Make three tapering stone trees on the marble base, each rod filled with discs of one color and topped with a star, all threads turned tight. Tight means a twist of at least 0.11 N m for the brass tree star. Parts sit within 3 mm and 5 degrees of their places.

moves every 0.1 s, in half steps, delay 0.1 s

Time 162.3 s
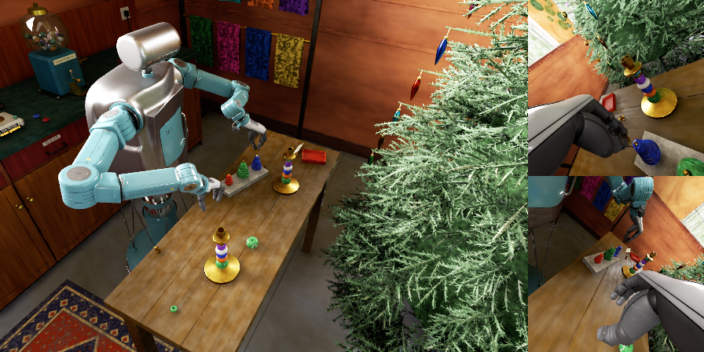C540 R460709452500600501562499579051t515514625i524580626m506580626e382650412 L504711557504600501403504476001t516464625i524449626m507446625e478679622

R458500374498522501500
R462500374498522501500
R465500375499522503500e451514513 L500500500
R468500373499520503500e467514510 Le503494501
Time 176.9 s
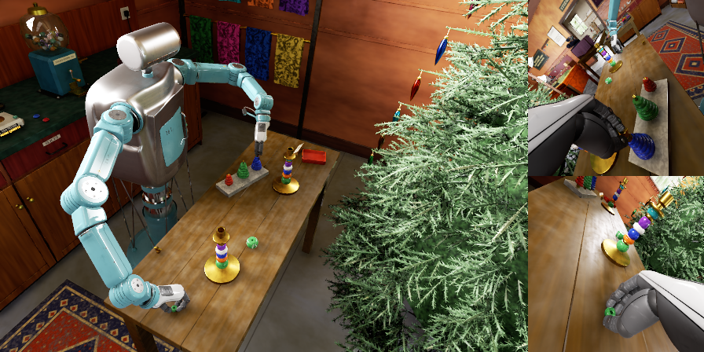C540 R444747382500600500588500548011t515532624i524558625m506558624e387659412 L506718556501600500491500600003t517464624i523443625m506449622e474665644

L500500500500454500500i499497500m500498500
L498500501500448500500t500501500i500497500m500497500
L498500501500444500500t500505499i500493500m500492500
L499502503500436500500t499513500i501488501m500483502
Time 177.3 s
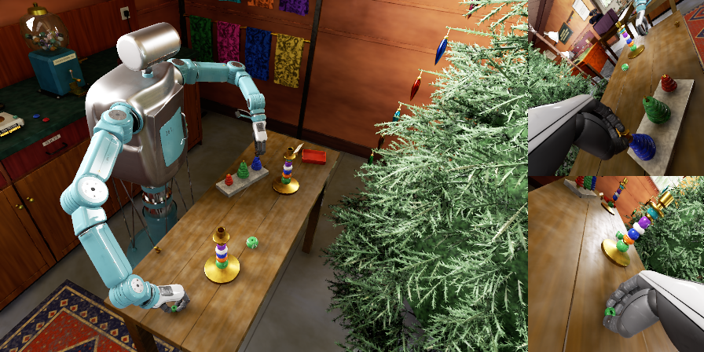C540 R444747382500600500588500548011t516533624i524558625m506558624e387659412 L506718557500600501451500587012t517467623i523437625m506442622e472665646

L499502503500430500500m500482503
L499500503498420501500t499509501m500489502
L498498501498410501500t499504501m500496501
Ri498495498m500498499 L496498502499402498500e524524446
